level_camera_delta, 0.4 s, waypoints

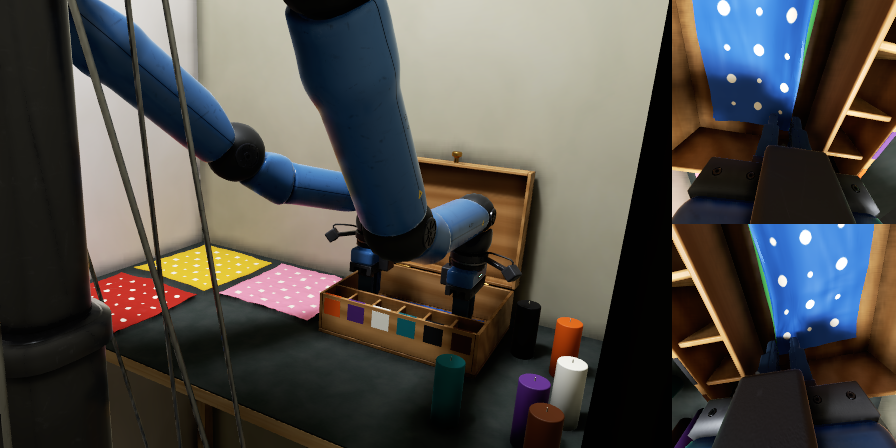R 264 477 1012, 0 100 1, 51 -1 86, 18. L 89 478 1115, 0 100 1, -51 1 -86, 18. Base. Camera 527, 1 27 96, 100 -4 0

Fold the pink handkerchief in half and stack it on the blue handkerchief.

R501414502500500500500 L502414502 B500500500
